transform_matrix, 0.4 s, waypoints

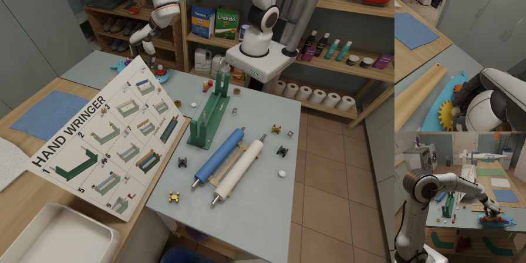R 627 -234 70, 0 0 -100, 45 -89 0, 17, tips 20 47 176, 35 85 179, 8 85 178, -15 61 80, -31 60 72. Base. Camera 984 503 593, -40 -43 -81, -73 68 0
matrix: 0.891 0.454 0.004 0.627 0.454 -0.891 0.002 -0.234 0.005 0.000 -1.000 0.070; gripper: 0.017; thumb: 0.020 0.047 0.176; index: 0.035 0.085 0.179; middle: 0.008 0.085 0.178; ring: -0.015 0.061 0.080; little: -0.031 0.060 0.072
base: 0.000 0.000 0.000

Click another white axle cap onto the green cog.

matrix: 0.891 0.453 0.004 0.609 0.453 -0.891 0.003 -0.210 0.005 0.000 -1.000 0.105; gripper: 0.028; thumb: 0.020 0.042 0.176; index: 0.034 0.091 0.178; middle: 0.009 0.091 0.178; ring: -0.015 0.058 0.088; little: -0.030 0.056 0.079
